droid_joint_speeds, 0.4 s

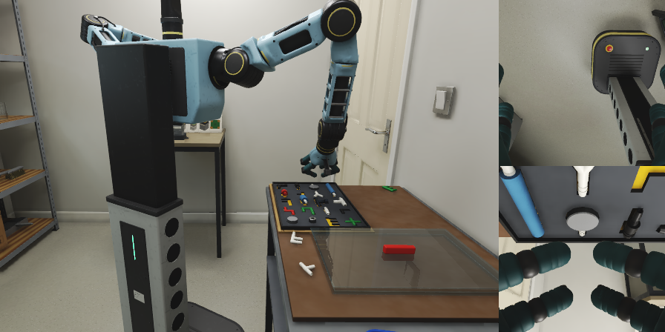R joints -13 121 -52 126 80 15 -90, 324 -392 91, 50 29 -82, -51 86 0, 13, tips 19 -14 109, 19 15 109, -19 14 109, -19 -14 109. L joints -9 121 14 127 -63 75 -51, 368 299 294, 0 0 -100, 0 -100 0, 112, tips 19 66 131, 19 -66 131, -19 -66 131, -19 66 131. Torso joints 795. Base. Camera -708 -707 430, 83 48 -29, 50 -87 1

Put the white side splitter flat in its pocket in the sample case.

[-0.03, 0.50, -0.64, 0.15, -0.49, 0.90, 0.18, 0.88, 0.000, 0.000, 0.000, 0.000, 0.000, 0.000, 0.000, 0.000, 0.000, 0.000, 0.000, 0.000, 0.00, 0.00, 0.01, 0.00, 0.00, 0.00, 0.00, 0.00, 0.000, 0.000, 0.000, 0.000, 0.000, 0.000, 0.000, 0.000, 0.000, 0.000, 0.000, 0.000, -0.001, 0.000, 0.000, 0.000]
